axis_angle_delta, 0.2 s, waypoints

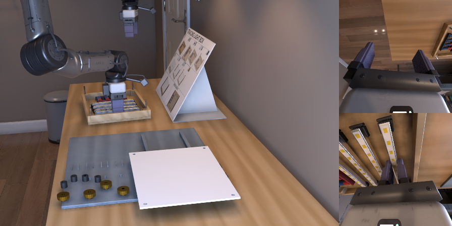R 252 -101 34, 0 0 -100, 33 -94 0, 13. L 223 405 230, 0 0 -100, 0 -100 0, 94. Base. Camera 595 -1625 521, -10 95 -31, 100 9 -3

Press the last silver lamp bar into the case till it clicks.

right position: 0.0 0.0 -0.1; rotation: 0.36 -0.91 0.20 0.4; gripper: 0.0
left position: 0.0 0.0 0.0
base: 0.0 0.0 0.0
